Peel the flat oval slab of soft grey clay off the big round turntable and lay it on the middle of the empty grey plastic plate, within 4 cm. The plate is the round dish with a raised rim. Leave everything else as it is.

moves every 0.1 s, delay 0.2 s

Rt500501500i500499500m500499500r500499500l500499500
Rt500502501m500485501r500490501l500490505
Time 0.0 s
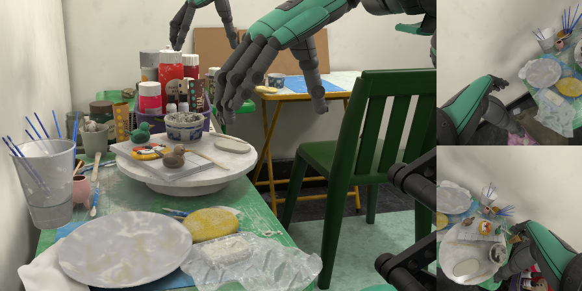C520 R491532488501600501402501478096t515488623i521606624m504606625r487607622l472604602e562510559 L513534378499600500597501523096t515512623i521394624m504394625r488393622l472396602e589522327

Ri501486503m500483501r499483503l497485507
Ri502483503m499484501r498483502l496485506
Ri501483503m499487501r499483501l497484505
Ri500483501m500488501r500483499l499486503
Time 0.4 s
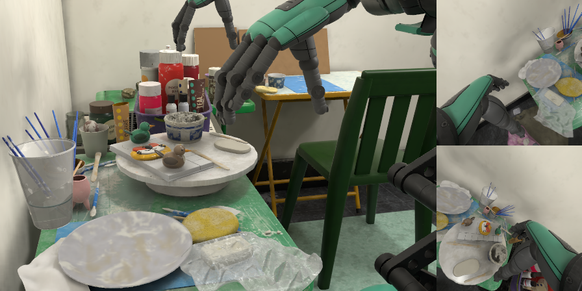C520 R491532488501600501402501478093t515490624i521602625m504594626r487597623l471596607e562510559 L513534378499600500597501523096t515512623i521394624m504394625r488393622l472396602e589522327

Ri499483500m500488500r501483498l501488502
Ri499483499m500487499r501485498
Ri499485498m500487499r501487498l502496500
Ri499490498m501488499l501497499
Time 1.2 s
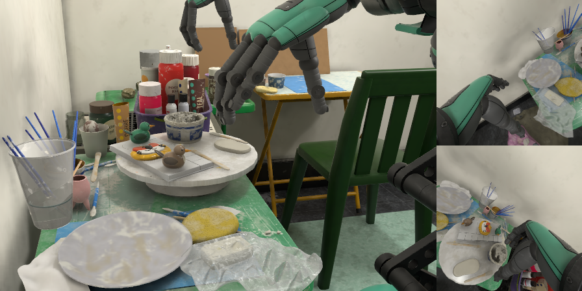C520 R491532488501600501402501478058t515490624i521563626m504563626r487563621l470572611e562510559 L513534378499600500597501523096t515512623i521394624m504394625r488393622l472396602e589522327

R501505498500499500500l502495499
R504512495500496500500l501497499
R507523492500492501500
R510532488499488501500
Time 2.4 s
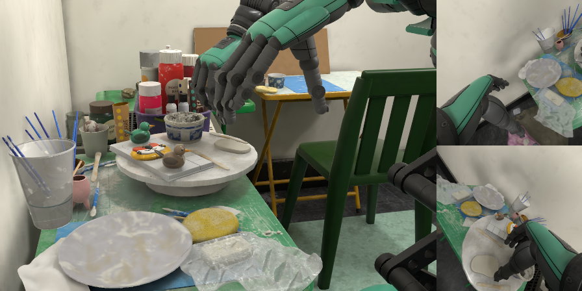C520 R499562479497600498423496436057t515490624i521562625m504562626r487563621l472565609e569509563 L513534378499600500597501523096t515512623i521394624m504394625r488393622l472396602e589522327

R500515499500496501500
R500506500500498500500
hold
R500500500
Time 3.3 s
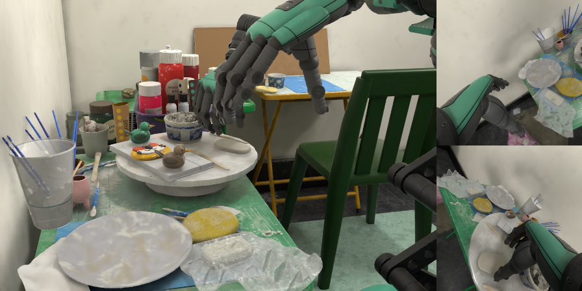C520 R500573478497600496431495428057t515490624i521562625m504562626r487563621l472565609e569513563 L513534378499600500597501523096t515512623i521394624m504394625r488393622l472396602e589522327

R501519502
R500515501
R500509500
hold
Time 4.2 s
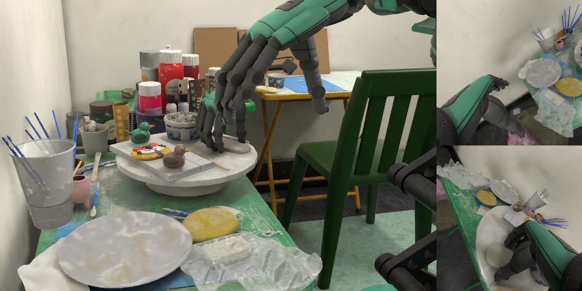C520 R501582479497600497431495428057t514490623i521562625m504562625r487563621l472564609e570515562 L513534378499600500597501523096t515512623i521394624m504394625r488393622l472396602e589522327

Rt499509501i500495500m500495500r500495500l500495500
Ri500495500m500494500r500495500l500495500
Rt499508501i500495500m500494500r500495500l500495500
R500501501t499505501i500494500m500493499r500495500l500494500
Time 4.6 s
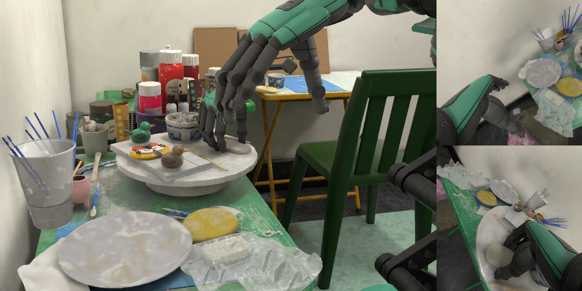C520 R501582479497600497431496428048t516494624i521556626m504556626r487556622l472557609e570515562 L513534378499600500597501523096t515512623i521394624m504394625r488393622l472396602e589522327

R500501501t500502501i500494499m500493499r500495500l500494500
R500498501i500493498m500497498r500495500
R501494500t500505501i500498499m500497498
R500487500
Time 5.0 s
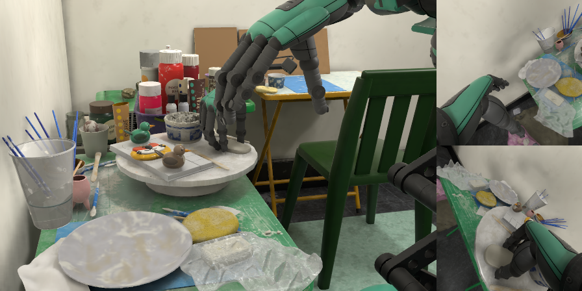C520 R501582479496600497431495428044t515494624i521552626m504554627r487550622l472551610e570515563 L513534378499600500597501523096t515512623i521394624m504394625r488393622l472396602e589522327

R500481500
R500478500
R500478500
R500485500
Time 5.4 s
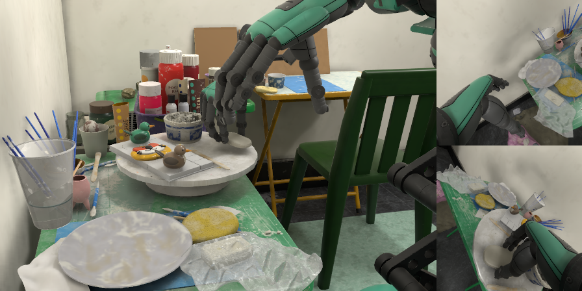C520 R501577479497600496431495428044t515494624i522552626m504553626r487547622l472549609e570513563 L513534378499600500597501523096t515512623i521394624m504394625r488393622l472396602e589522327

hold
hold
hold
R497492494
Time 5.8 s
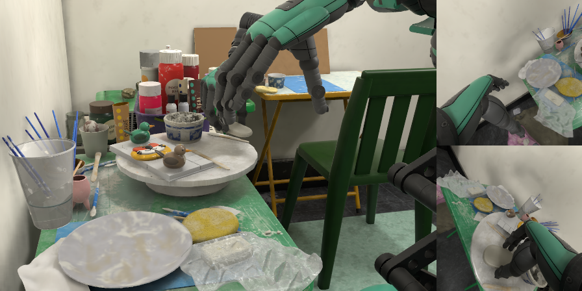C520 R501571479497600496431495428043t515494624i522552626m504553626r487547622l472549609e571510564 L513534378499600500597501523096t515512623i521394624m504394625r488393622l472396602e589522327

R493483486500501500500
R486477474
R481478464500501500500
R476482456500502500500e460535466
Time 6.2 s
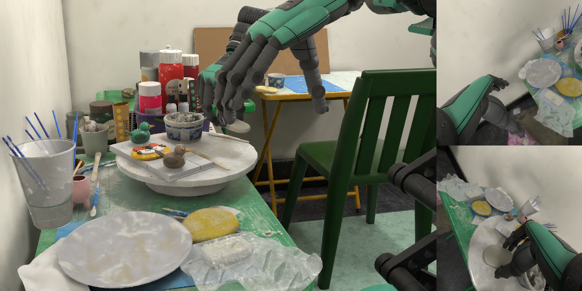C520 R499567475496600497430495428043t515494624i522552626m504553626r487547622l472549609e569512563 L513533378499600500597501523096t515512623i521394624m504394625r488393622l472396602e589522327

R474488452500502500500
R473494449500502500500
R473498448500503500500
R473500449
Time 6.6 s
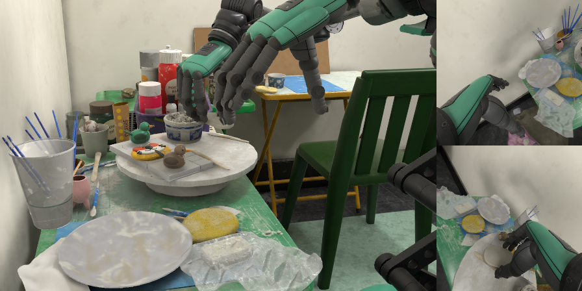C520 R489560457497600497429495430043t515495624i522552626m504553626r487547622l472549609e554526549 L513534378499600500597501523096t515512623i521394624m504394625r488393622l472396602e589522327

R473500449499502501500
R473500449499503501500
R473501448
R473504449500502501500
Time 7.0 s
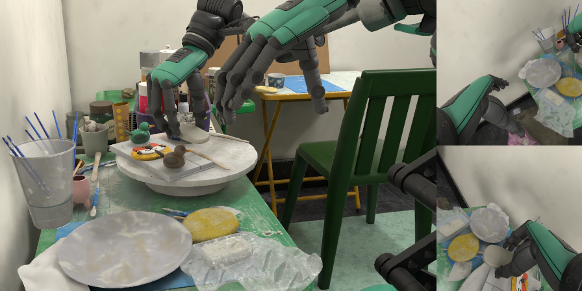C520 R478560435497600497427496432043t515495624i522552626m504553626r487547622l472549609e539533528 L513534378499600500597501523096t515512623i521394624m504394625r488393622l472396602e589522327

R473509450500502501500
R475518452
R477528456499502500500e495493452
R481540465e498493461
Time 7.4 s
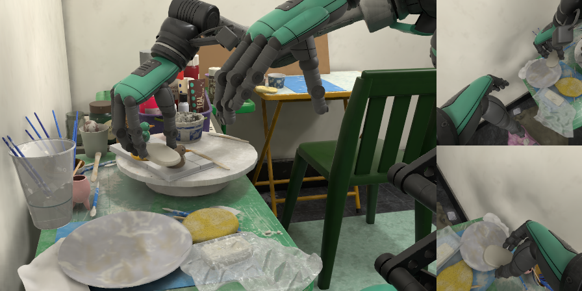C520 R468562417497600497425496434043t515495624i522552626m504553626r487547622l472549609e531531505 L513534378499600500597501523096t515512623i521394624m504394625r488393622l472396602e589522327

R485548475e500494470
R491551487e502500480
R495546495
R498537500
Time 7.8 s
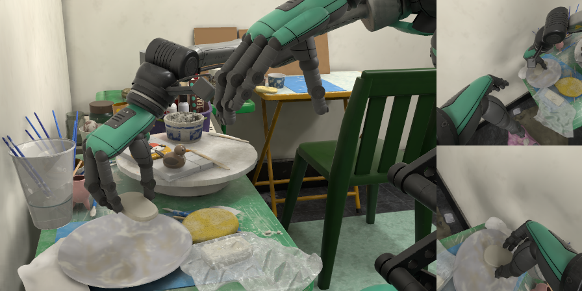C520 R461576401497600497424496435042t515495624i522552626m504553626r487547622l472549609e530528487 L513534378499600500597501523096t515512623i521394624m504394625r488393622l472396602e589522327

R500527501e502503495
R500517501
R499512501
R500507501
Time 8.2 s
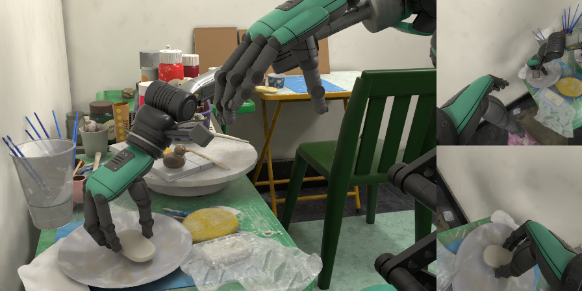C520 R460593400497600497424495435042t515495624i522552626m504553626r487547622l472549609e532530482 L513534378499600500597501523096t515512623i521394624m504394625r488393622l472396602e589522327

hold
hold
hold
hold
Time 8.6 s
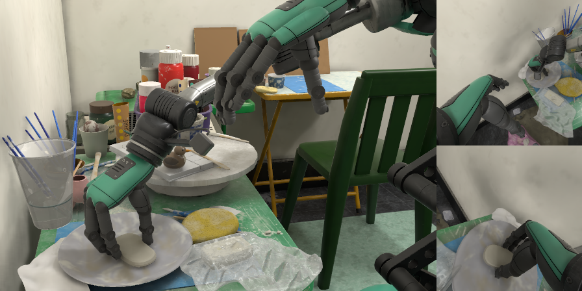C520 R460595400496600496424495435042t515495624i522552626m504553626r487547622l472549609e532530482 L513534378499600500597501523096t515512623i521394624m504394625r488393622l472396602e589522327

R500501500m500499500r500501500l500501500
R500502500t500501501i500512503m500511503r499513504l497511503
Rt500496500i500532504m500535503r498535505l495535501
Rt500493499i499545500m500547500r497549502l500546496
R500500500t500493498i499541495m500539497r500541498l502537493
R500499500t500494498m501522496r503523496
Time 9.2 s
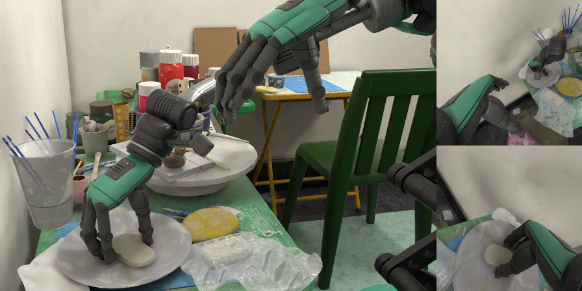C520 R460595400496600496424495435055t515495625i522565629m503565629r486561626l468562612e532530481 L513534378499600500597501523096t515512623i521394624m504394625r488393622l472396602e589522327

R500494500t500497499m501510497r503513496l503510495
R500489500t500499500l502507496
R501481501m500501499
R503475503
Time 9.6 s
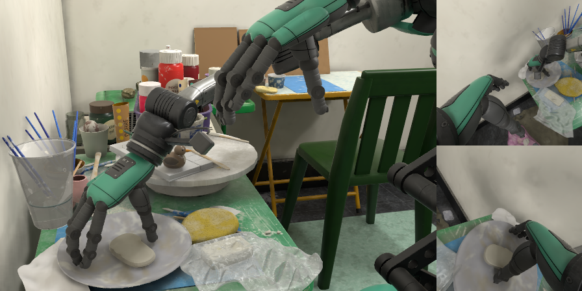C520 R460594400496600496424495435096t515487623i521601626m504606625r488604623l471601604e532530482 L513534378499600500597501523096t515512623i521394624m504394625r488393622l472396602e589522327

R508467506
R513462510
R517463512
R519469513
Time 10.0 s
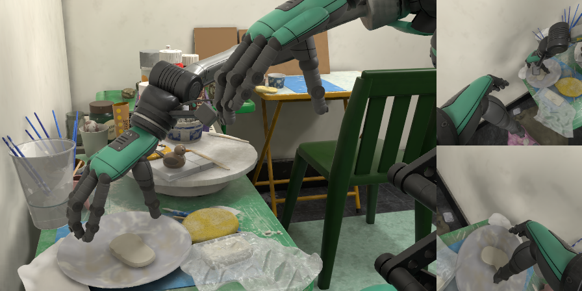C520 R462583402496600496424495436096t515487623i521601626m504606625r488607622l472604603e530527488 L513534378499600500597501523096t515512623i521394624m504394625r488393622l472396602e589522327

R516478511
R512486508501500500500
R506494504
hold
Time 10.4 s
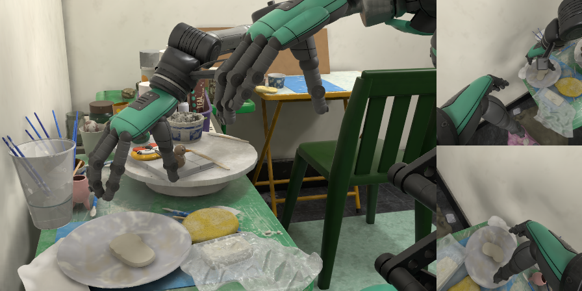C520 R469571406496600496424494436096t515487623i521601626m504606625r488607622l472604603e528524499 L513534378499600500597501523096t515512623i521394624m504394625r488393622l472396602e589522327

R500500500
hold
hold
hold
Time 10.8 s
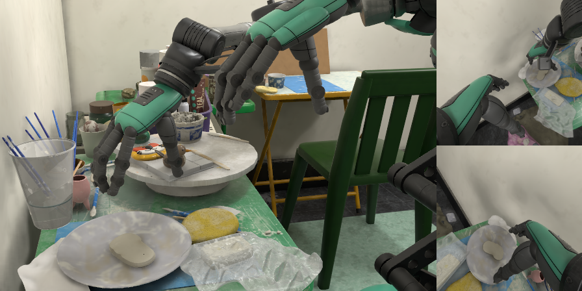C520 R470570407496600497424495436096t515487623i521601626m504606625r488607622l472604603e528523501 L513534378499600500597501523096t515512623i521394624m504394625r488393622l472396602e589522327

hold
hold
hold
hold
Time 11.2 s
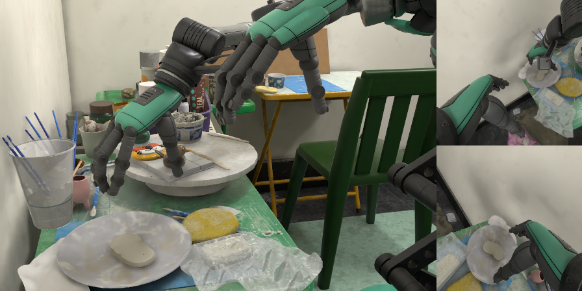C520 R470570407496600497424495436096t515487623i521601626m504606625r488607622l472604603e528523501 L513534378499600500597501523096t515512623i521394624m504394625r488393622l472396602e589522327

hold
hold
hold
hold
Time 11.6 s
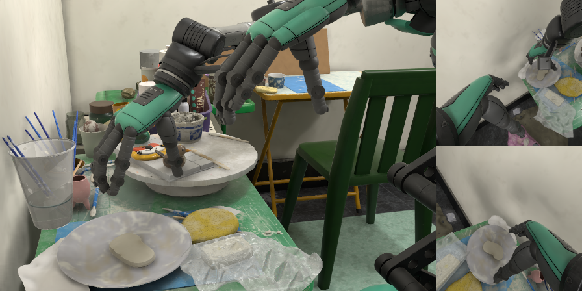C520 R470570407496600497424495436096t515487623i521601626m504606625r488607622l472604603e528523501 L513534378499600500597501523096t515512623i521394624m504394625r488393622l472396602e589522327

done
